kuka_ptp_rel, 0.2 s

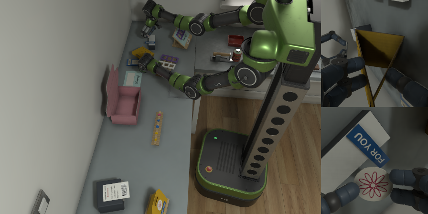R joints 15 52 44 -24 -90 -84, 756 -409 75, 24 22 -95, 30 91 29, 31, tips 0 -24 129, 12 23 130, -12 24 130. L joints -24 37 55 17 -64 -66, 695 -200 64, 23 -91 -35, 22 40 -89, 21, tips 0 21 145, 12 -20 146, -12 -15 146. Torso joints 551. Base. Camera 193 1130 1300, 19 -61 -77, -96 -29 -1

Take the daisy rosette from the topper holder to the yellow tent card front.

R: PTP_REL {A1 0.44, A2 0.50, A3 -0.72, A4 3.78, A5 -4.08, A6 10.25}
R: GRIP(16.1)
L: GRIP(6.2)
